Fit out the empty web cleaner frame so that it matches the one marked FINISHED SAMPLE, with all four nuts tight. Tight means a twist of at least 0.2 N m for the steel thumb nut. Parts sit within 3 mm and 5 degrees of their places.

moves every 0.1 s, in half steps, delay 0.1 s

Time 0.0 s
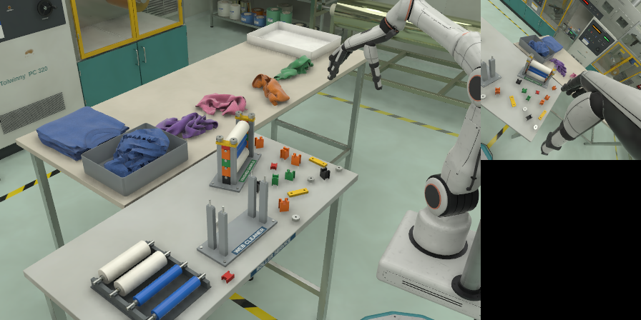C533 R597674641500600501415499553136t521485675i530648677m506649678r482650673l460647646e654630530

hold
R500504500
R500514500e500516500
R500530500e500532500
R500542498e500542500
R500552498e500544498
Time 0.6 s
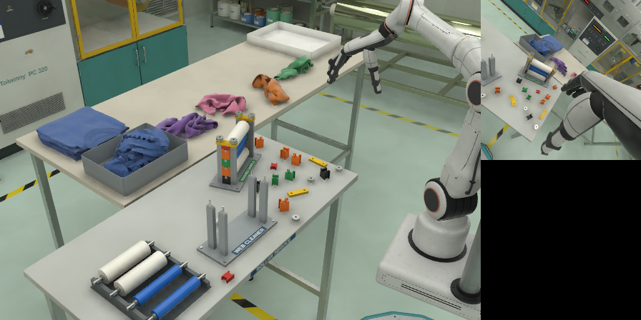C533 R597679641500600501415499553136t521485675i530648677m506649678r482650673l460647646e654633530

R502550500e500544498
R502544500e500542500
R500540500e500540500
R500540498e500542500
R500540500e500542500
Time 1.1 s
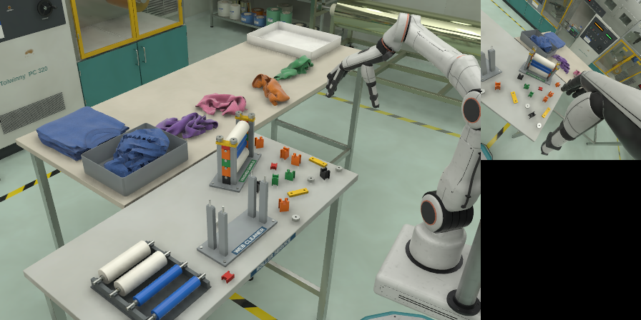C533 R597692641500600501415499552136t521485675i530648677m506649678r482650673l460647646e654645530

R500540500e500542500
R500542500e500542500
R500536498e500542500
R500526498e500540502
R500512500
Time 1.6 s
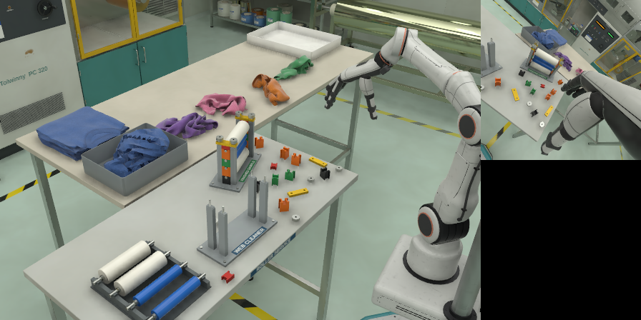C533 R597703641500600501415499552136t521485675i530648677m506649678r482650673l460647646e654656530

hold
hold
hold
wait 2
Rr500499500
Ri502500500m501500500r500474501l501492504
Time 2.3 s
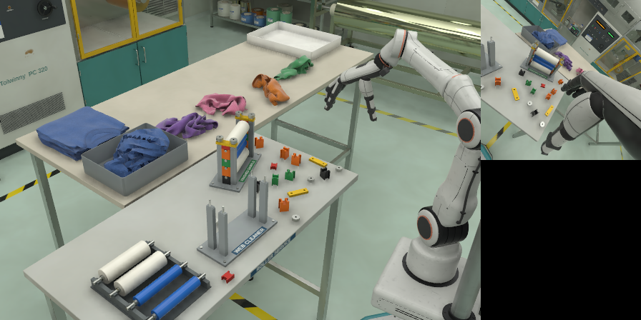C533 R597703641500600501415499552136t521485675i530648677m506649678r482650673l460647646e654659530

Ri503500500m502500500r501432485l504456508
Ri503500500m503500500r503413443l509416484
Rr503441428l509420443
Rr503479441l506460436
Rr501498480l501494461
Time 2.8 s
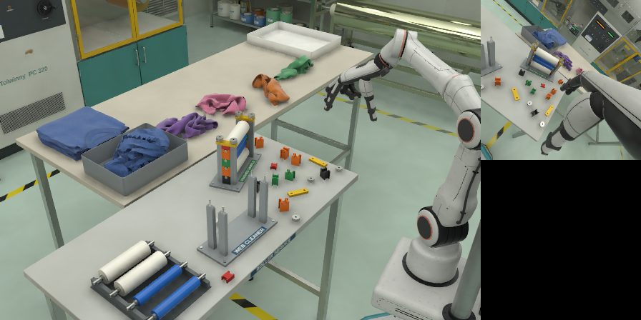C533 R597703641500600501415499553136t521484675i533648677m509649678r485557609l471554612e654659530

Rr500500497l500502485
Rt500502501i500495501m500498500r500500497l501500494
R496504499t500507501i500489501m500492500
R488508499498498501500t500513502i500486501m500488500r500500496
R480516499495498503500t500514501i501489500m500488500
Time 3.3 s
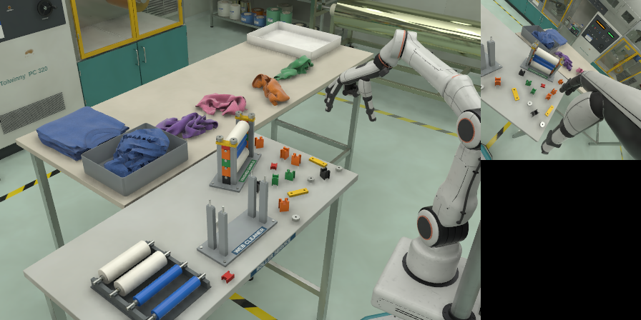C533 R596704641500600501415499552132t521488676i533639678m509644678r486557595l470555585e654659530

R473522499493498504500i501489500m500488500
R466528497492496506500i500490500m500488500
R457532497492496506500t500503498i500489500m500488500
R453536496490496506500t500508500i500489500m500488500
R453538496488496507500t500511500i500489500m500488500
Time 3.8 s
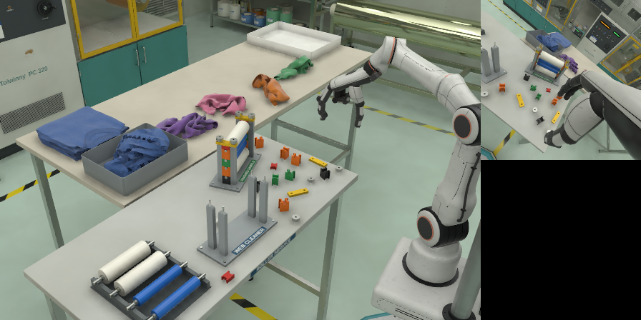C533 R587711640496600493413500550099t522502677i534621678m509624678r486557594l470555585e653658535

R451540498488496507500t500512500i500489500m500488500
R451538498490496508500t500510500i500488500m500488500
R449538497490496508500t500510500i500488500m500488500
R451540498490496508500t500511500i500487500m500488500
R451540498490494508500t500510500i500494500m500489500
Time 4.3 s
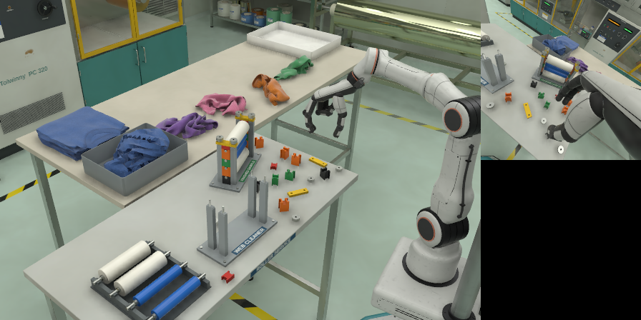C533 R573722639491598482411501546063t522519677i534602678m509605678r486557594l470555585e650658544

R452538496490496508500t500511500i500495500m500495500
R451538498490496508500t500511500m500496500
R451540498490496508500t500501500m500499500
R451540498488496507500t500505499i499496499m500495499r500500498l500500499
R452538496488496507500t500502500i500499500m500499500r500500499l501500500
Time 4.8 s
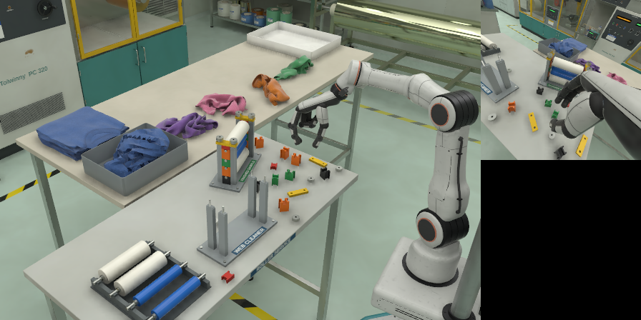C533 R559733637487595471409501541043t521532677i534595678m509596678r486557594l470555585e644660554

R451540498490496508500t500505500
R451540498490496508500t500502500i501500500m501500500
R452540496488496507500t500503500i500501500m500501500
R451538498488496507500m500501500
R451538498490496506500
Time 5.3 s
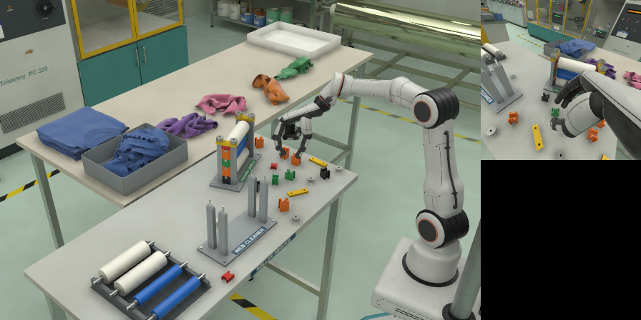C533 R545743636484590459407501537036t522537677i534594678m509595678r486557594l470555585e637663566

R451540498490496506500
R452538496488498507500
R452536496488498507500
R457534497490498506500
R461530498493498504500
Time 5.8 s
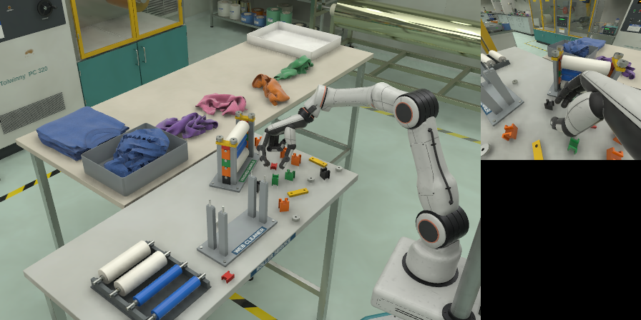C533 R531754635483584449405500533036t522538677i534595678m509595678r486557594l470555585e628670577

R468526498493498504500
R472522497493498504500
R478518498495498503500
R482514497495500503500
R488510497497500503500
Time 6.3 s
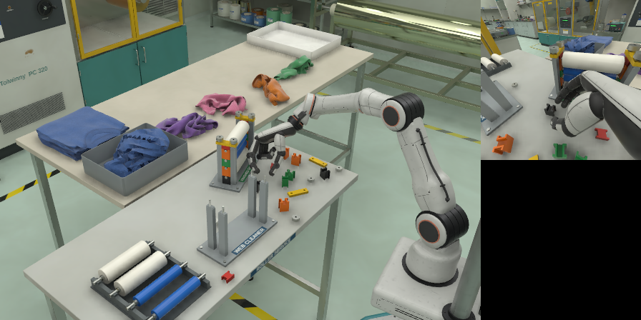C533 R523760634483580443405500530036t522538677i534595678m509595678r486557594l470555585e621676584

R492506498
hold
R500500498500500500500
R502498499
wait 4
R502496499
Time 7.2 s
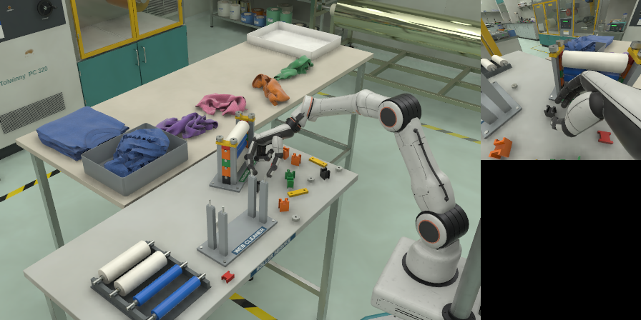C533 R521762634482579442404500530036t522538677i534595678m509595678r486557594l470555585e620677586

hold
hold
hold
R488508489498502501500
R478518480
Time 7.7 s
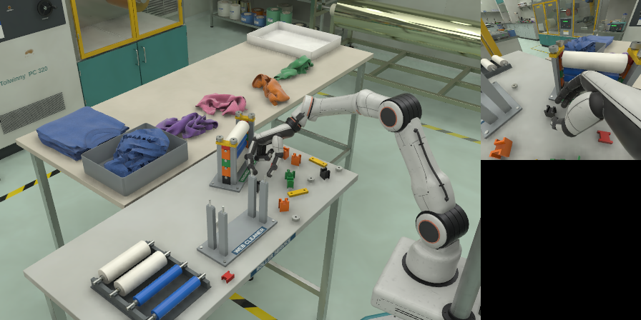C533 R521761634482579442405500530036t522538677i534595678m509595678r486557594l470555585e620677586

R478528472498502500500
R487532472t499503500i500497500m500497500
R492530475t499505500i500494500m500495500
R496522483m500495500
R499510489t500505500i500494500m500495500
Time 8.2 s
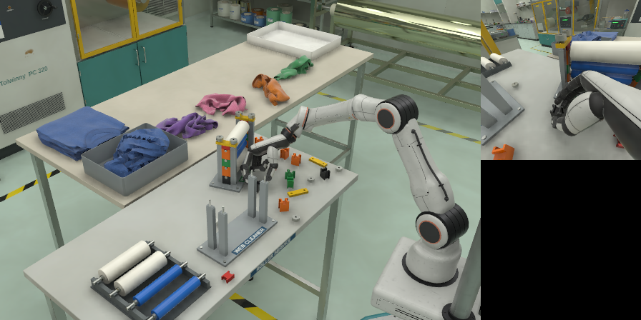C533 R516769628481578441405500531029t521541677i534591678m509592678r486557594l470555585e617678585

Rt500504500i500494500m500495500
Rt500504500i500494500m500495500
Rt500499500i500497500m500495500
Rt501505499i499497499m500498499
Rt501516495i499493497m500495497r500501497l500501497
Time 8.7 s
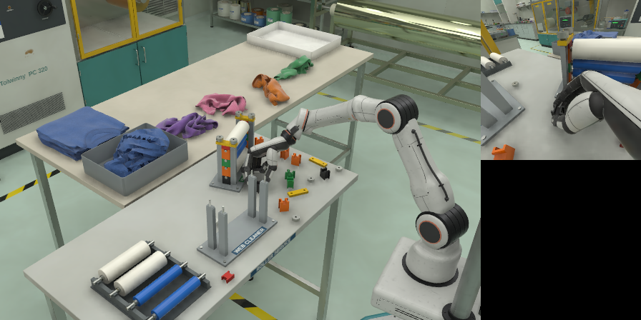C533 R516770627481578441405500531021t521543677i534585679m509586678r486557594l470555585e617678584

Rt502525492i498489496m499492496r500500496l500500496
Rt502523493r500500496l501500496
R500494498t502517495i498492497m499493497r500500496l501501496
R501476496500504500500t502516495m500493497r500500496
R502452490500512500500i499491497r500501496l501501497
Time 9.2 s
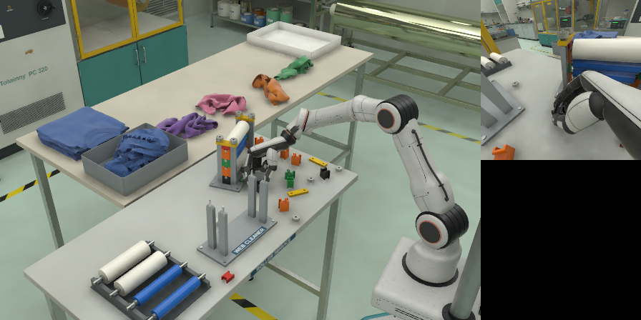C533 R516770627481578441405500531018t521546676i533585678m508586678r486557588l470556579e617678584

R504436476502528500500t502518495r500501496l500501497
R506432462502542500500t502520494i499489497m500491496r500501496l500501497
R508430454500550500500t503522493i498488496m499490496r499501496l500501497
R508432453500554500500t503523492m499489495r499501497l500501497
R506438452502550499500r499501497
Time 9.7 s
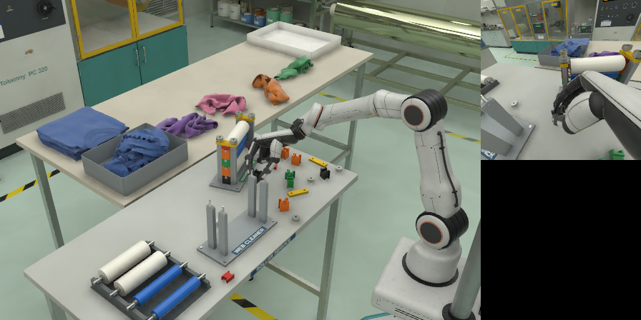C533 R516753619462578451421500562017t521546676i534585678m509586677r486558582l470558574e629665566

R505446458502544499500r500502498l500501498
R503454466500536498500
R503462474500528498500
R502468478500524498500
R501474480500520498500
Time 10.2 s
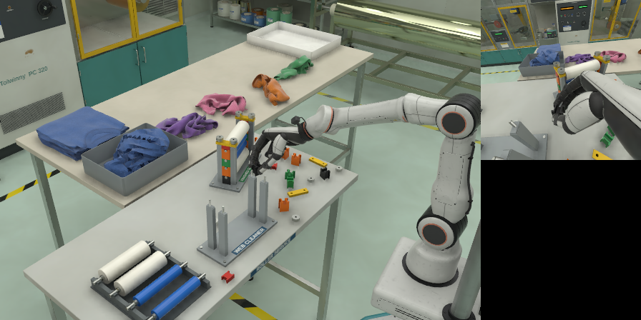C533 R517740611447578468449500586017t521547676i534585678m509586677r486560580l469559572e646658545

R500476484500516500500
R502478486500514500500
R502480484500514498500
R502480486500514498500
R500480485500516500500
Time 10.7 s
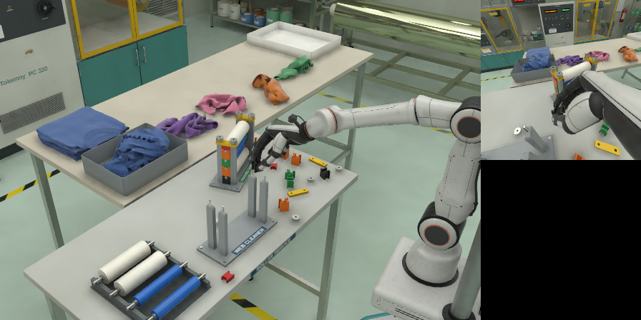C533 R517735607443579477463501593017t521547676i534585678m509586677r486560580l469559572e652658540

R500480484500516500500
R500478484500516500500
R500476484500518500500
R501472480500524500500
R501464471500530500500
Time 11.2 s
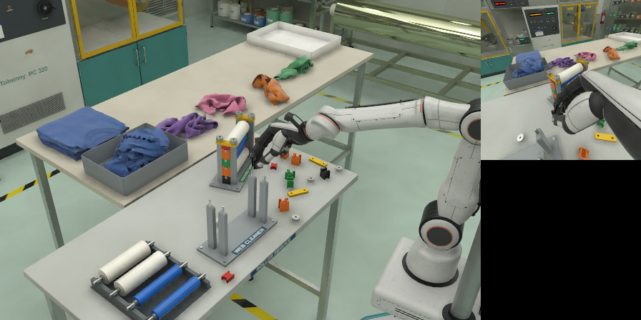C533 R517729603439578486479501598017t521547676i534585678m509586677r486560580l469559572e657658538

R500456467500536500500
R500454461500542498500
R497456456500546498500
R495464453500550500500
R495478453498550500500
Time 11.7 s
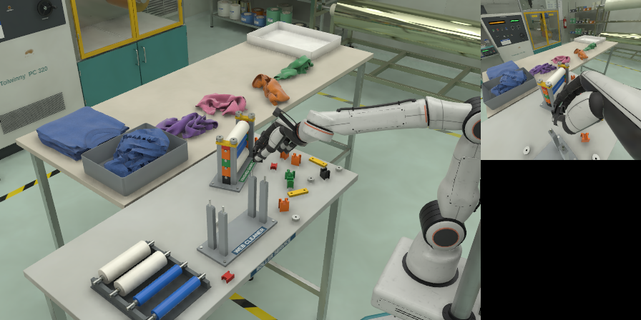C533 R517717594438578511517500599017t521547676i534585678m509586677r486560580l469559572e657658540

R496490451498552500500
R496502451498552500500
R495510455499548498500
R496520466499538498500
R498528477498526500500
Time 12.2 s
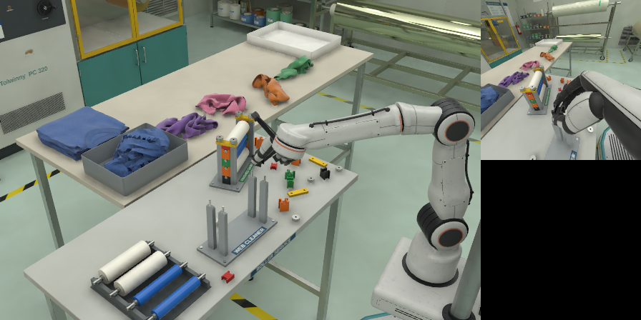C533 R516716583450578537560500580017t521547676i534585678m509586677r486560580l469559572e636659539

R501528488498514500500
hold
Rt503521493m500491496r499501499
Rt502516496i498491497m500493498
R502500500
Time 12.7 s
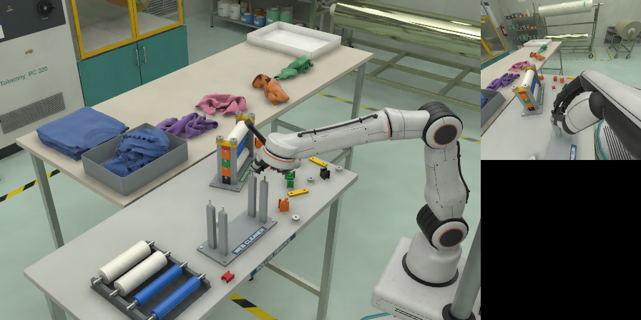C533 R516720581453578542567500574017t521547676i534585678m509586677r486560579l469559572e629661538

Rm499493497
hold
R503500503
hold
hold
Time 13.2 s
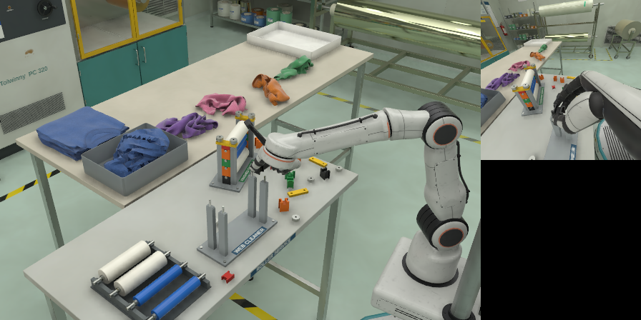C533 R516720581454578541567500575018t521546677i533585678m509586677r485561579l469559572e628661538

hold
R504506501
R504512501
R504514501
R504512501498498501500
R504512501
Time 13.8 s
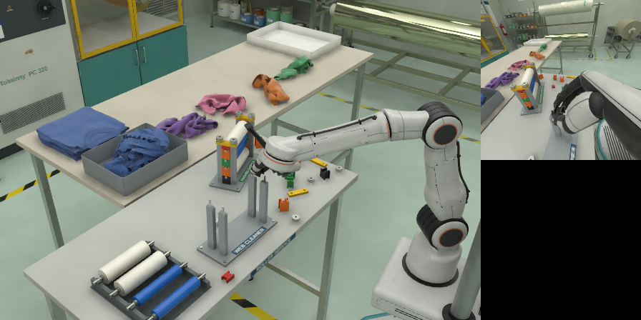C533 R516723581453578541567500575018t521546677i533585678m509586677r485561579l469559572e628661538

R506510501t502518494
R504512501t502517495
R504512501
R504516501
R504520501
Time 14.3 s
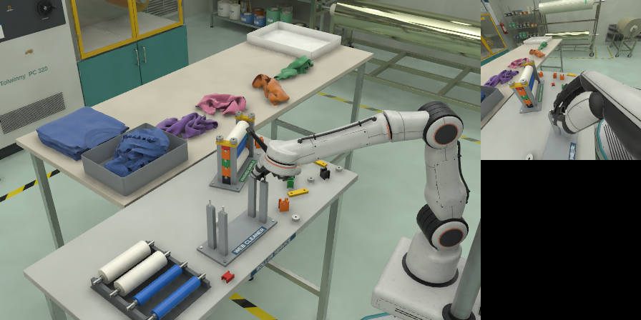C533 R517727581453578540566501575018t521546676i533585678m509586677r485561579l469559572e629661538

R502528500
R502540500
R502560500
R502580500
R502592500t502519494i499490497m500492497
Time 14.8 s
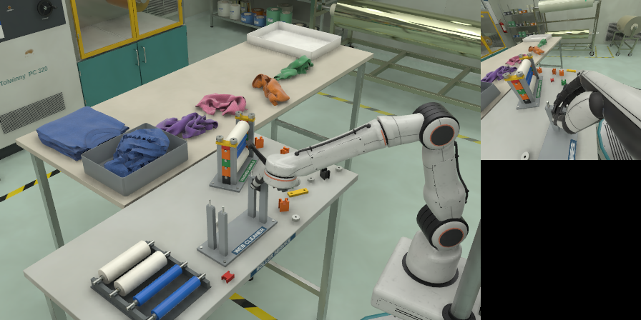C533 R517739581453578540566501575018t521546676i533585678m509586677r485561579l469559572e627662538

R504592501t502521493i498488496m500491496
R504588501498498500500t502524492i498487496m500490496
R502578500
R504562501
R504542499t503523492
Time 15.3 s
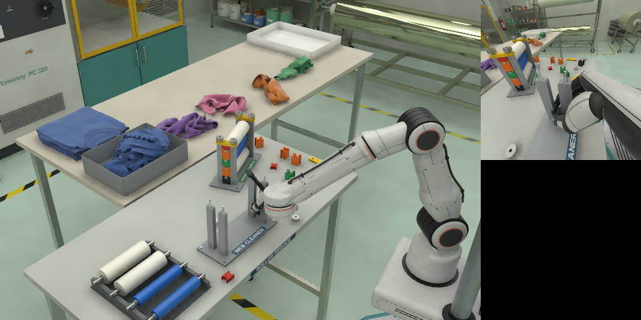C533 R517763581453578540566501575017t521547676i534585678m509586678r485561579l469559572e618665537

R502526500
R502516500t503520493i498489496m499491496
Rt502516495i498491497m499493497
hold
hold
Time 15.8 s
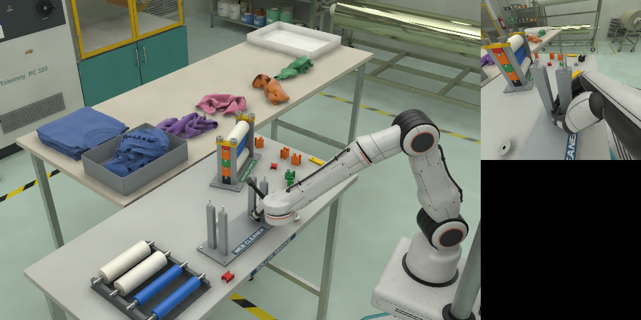C533 R517768581453579540566501575018t521546676i533585678m509586677r485561579l469559572e615666536

Rt501512497i499493498m500495498
Rt500504499i500498499m500498499
Rt500499500i500501500m500501500
R502500500t500499500i500501500m500501500
Rt500498500i500502500m500502500
Rt500498500i500502500m500503500
Rt500495500i500507500m500506500r500499502l500499502
Rm500507501r501496504
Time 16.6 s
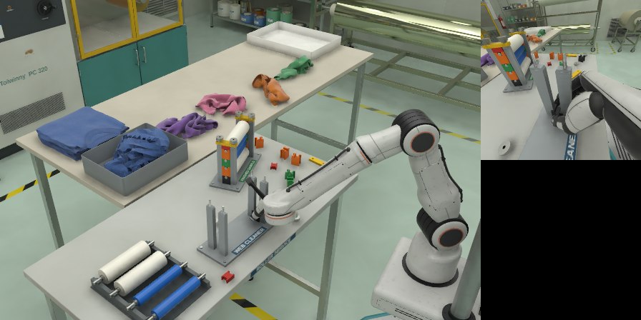C533 R517769581453579540566502575023t521543676i534587678m509588677r485561579l469559572e615666536

Rm500507501r500498509l501497507
Rm500506501r500499506l501498504
Rr500500504l501498508
Rr500500503
Rl501499506
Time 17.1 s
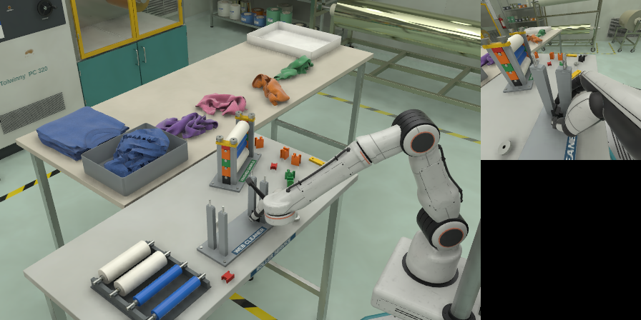C533 R517768581453579540566501575034t521539676i534594678m509595677r486558587l469556579e615666536

Rm499502501r500500503
Rr500500503
R506498500t500499500i500501499m499503501r500500503
R520490487i500501500m500503502
R538482473
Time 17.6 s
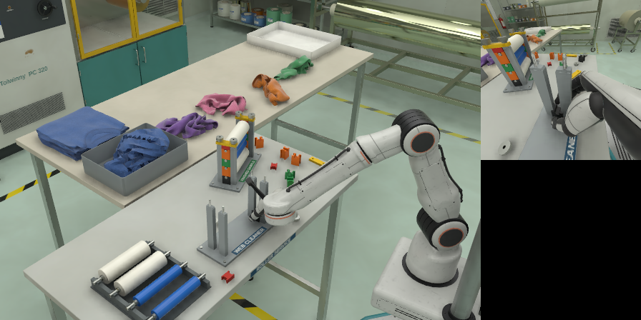C533 R517768581453579540566501575035t521539676i534594678m508596678r486557592l470555585e615666536

R567470457501502502500m500499500
R592464454500504500500m500497499
R612472475500508500500
R623484505500512500500
R625496526500516500500
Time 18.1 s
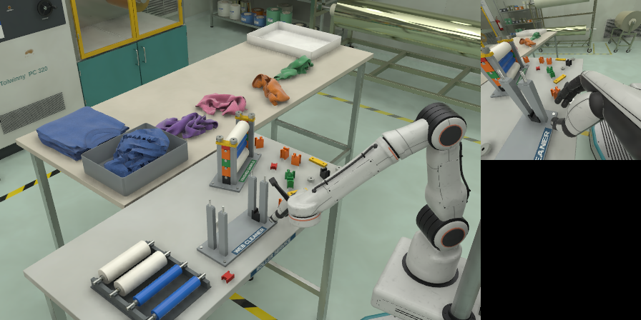C533 R536762572453578541568502574036t521538676i534595678m509596678r486558593l470555585e633660536

R624498538499518498500
R618500553499520498500
R609500567500520498500
R594502584500520498500
R584500598500522498500
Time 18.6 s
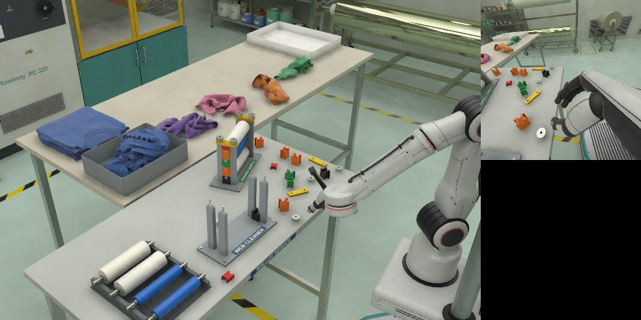C533 R568761584459578547577503563036t521538676i534595678m509596678r486558593l470555585e657658541

R567500610500522498500
R550500618503522497500
R532500624503520497500
R520500621502518499500
R511500610504516499500
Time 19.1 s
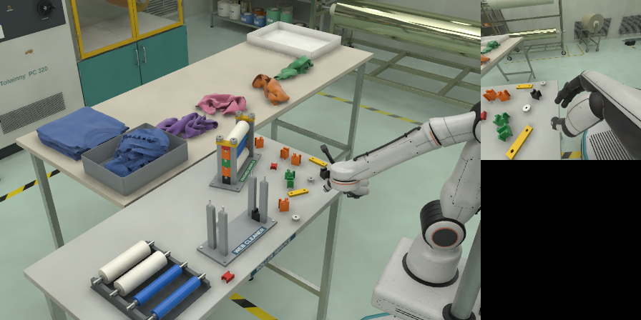C533 R584762613468579552587503550036t521538676i534595678m509596678r486558593l470555585e662659538

R504500590504512499500
R498498564504510499500
R497498543
R499498520
hold
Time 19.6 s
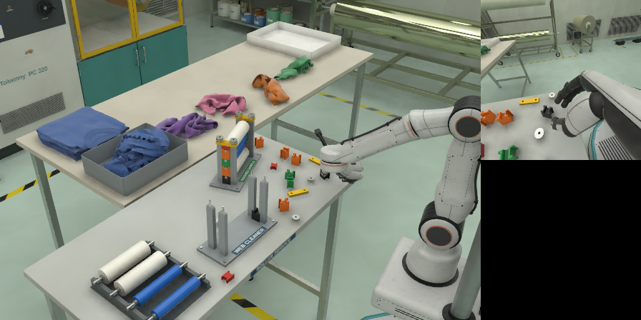C533 R586762635473579555591502542036t521538676i534595678m509596678r486558593l470555585e650658541

hold
hold
R498508516500502500500
R494518531499504498500
R491530537
